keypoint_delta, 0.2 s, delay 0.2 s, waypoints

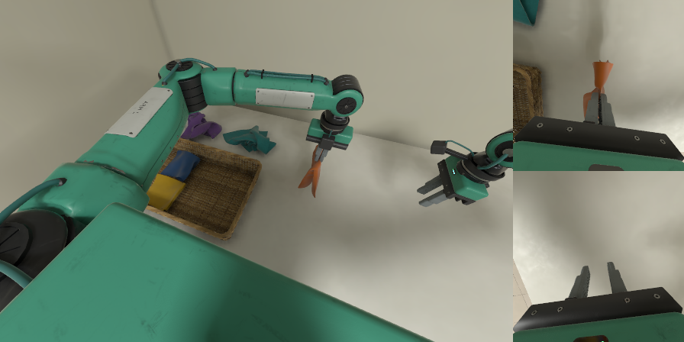R 468 452 262, -13 99 6, 37 -1 93, 32. L 199 437 395, 0 100 0, 93 0 -36, 3. Base. Head 22 52. Camera 624, 0 79 61, 100 0 0

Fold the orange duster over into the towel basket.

R500500500 L457466493504500500495500503 B500500500
